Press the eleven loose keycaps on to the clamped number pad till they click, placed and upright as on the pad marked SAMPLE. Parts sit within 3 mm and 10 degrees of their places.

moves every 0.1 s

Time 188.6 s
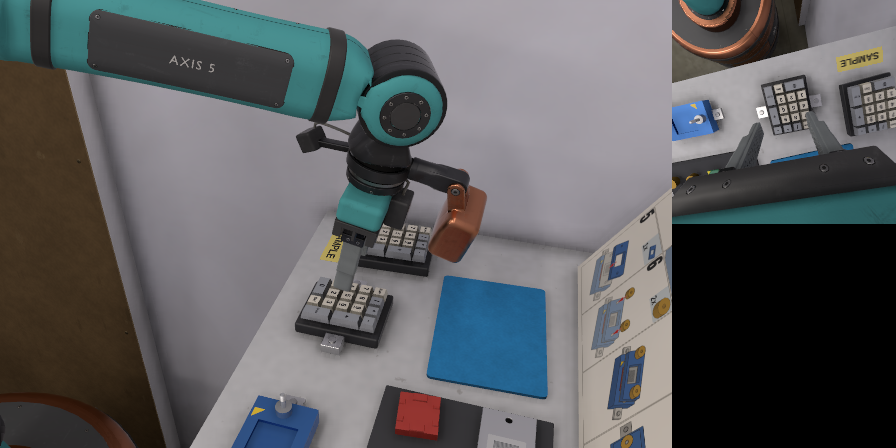C534 R503617399480598506528500596060

R536469490
R527477493
R515486496
R506493498
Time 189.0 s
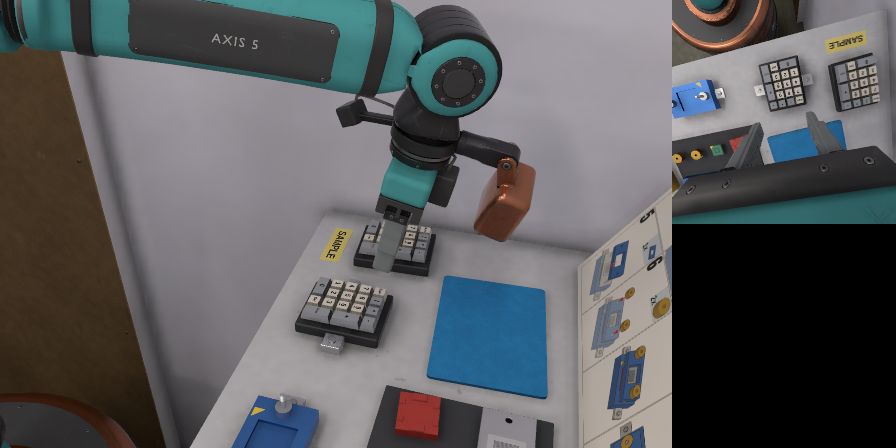C534 R512609397480598506528500596060

hold
hold
hold
hold
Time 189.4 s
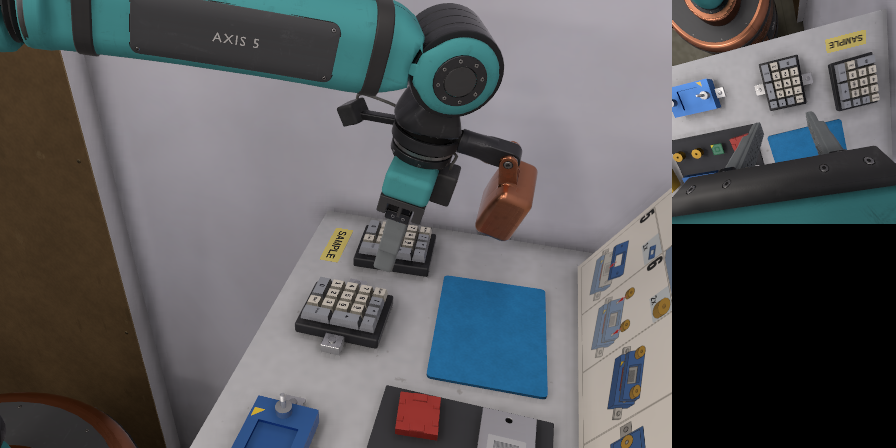C534 R512609397480598506528500596060

hold
hold
hold
hold
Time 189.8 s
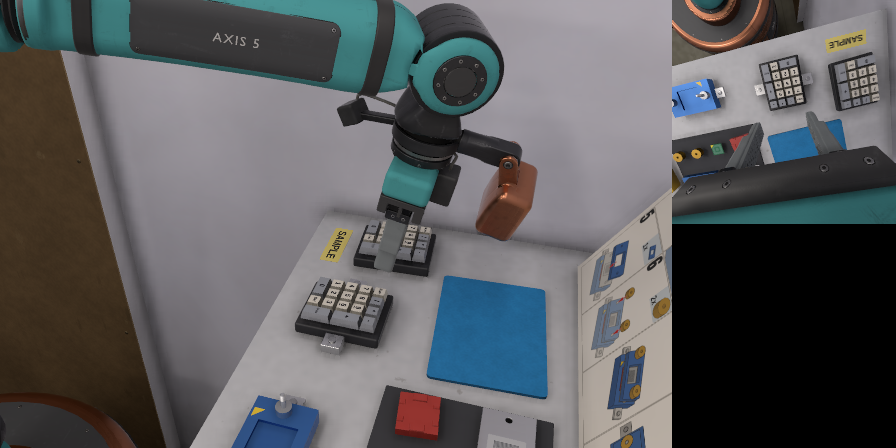C534 R512609397480598506528500596060

done
